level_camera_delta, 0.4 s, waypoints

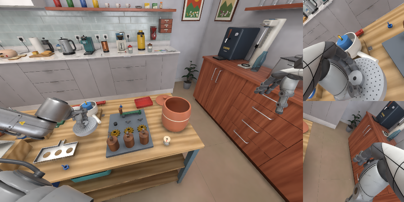R 435 238 312, 0 100 0, 31 0 95, 104, tips 9 -10 133, 25 112 135, 7 113 135, -11 113 131. L -386 468 393, 0 100 1, 38 1 -92, 30, tips 15 -27 133, 25 -73 135, 7 -73 135, -11 -47 60. Base. Head 18 38. Camera 610, 0 62 79, 100 0 0

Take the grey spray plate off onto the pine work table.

R501501501 L515561467499500500485t499474492i498513497m499513496r500501500 B500500500
